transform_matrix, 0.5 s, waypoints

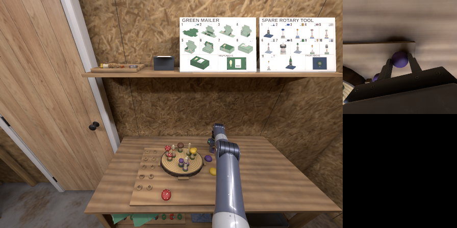R 707 -205 31, -1 0 -100, 25 -97 0, 44. Base. Camera 33 151 760, 87 -1 -49, -1 -100 0
matrix: 0.968 0.253 -0.010 0.707 0.253 -0.968 0.001 -0.205 -0.010 -0.004 -1.000 0.031; gripper: 0.044
base: 0.000 0.000 0.000

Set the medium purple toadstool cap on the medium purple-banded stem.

matrix: 0.968 0.252 -0.008 0.678 0.252 -0.968 0.001 -0.159 -0.008 -0.003 -1.000 0.098; gripper: 0.034
